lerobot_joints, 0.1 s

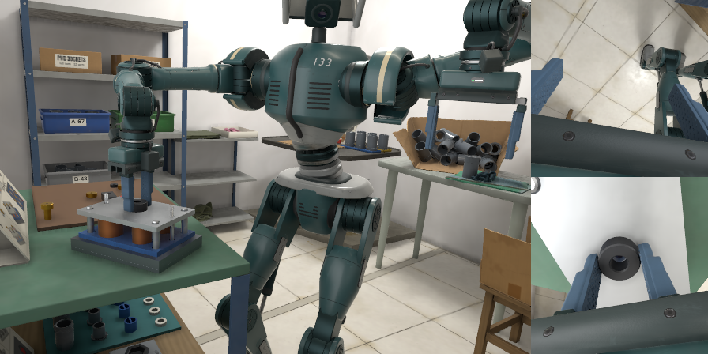R joints 87 34 -97 90 -93 82 -40, 501 -155 104, 0 0 -100, -99 -10 0, 40. L joints 30 115 -21 122 114 -88 21, 293 425 279, 0 0 -100, 0 -100 0, 110. Torso joints 378. Base. Camera 1037 505 361, -82 -53 -22, -55 83 5
{"right_j1.pos": 86.9, "right_j2.pos": 34.3, "right_j3.pos": -96.6, "right_j4.pos": 89.7, "right_j5.pos": -92.8, "right_j6.pos": 81.8, "right_j7.pos": -40.3, "right_grip.pos": 36, "left_j1.pos": 29.5, "left_j2.pos": 114.6, "left_j3.pos": -20.6, "left_j4.pos": 121.7, "left_j5.pos": 113.9, "left_j6.pos": -88.1, "left_j7.pos": 20.7, "left_grip.pos": 100, "t1.pos": 378.2, "forward.pos": 0.0, "left.pos": 0.0, "turn_left.pos": 0.0}

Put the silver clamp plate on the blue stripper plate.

{"right_j1.pos": 86.9, "right_j2.pos": 34.1, "right_j3.pos": -96.8, "right_j4.pos": 89.7, "right_j5.pos": -93.2, "right_j6.pos": 81.8, "right_j7.pos": -40.0, "right_grip.pos": 45, "left_j1.pos": 29.5, "left_j2.pos": 114.6, "left_j3.pos": -20.6, "left_j4.pos": 121.7, "left_j5.pos": 113.9, "left_j6.pos": -88.0, "left_j7.pos": 20.7, "left_grip.pos": 100, "t1.pos": 378.3, "forward.pos": -0.1, "left.pos": -0.1, "turn_left.pos": 0.0}
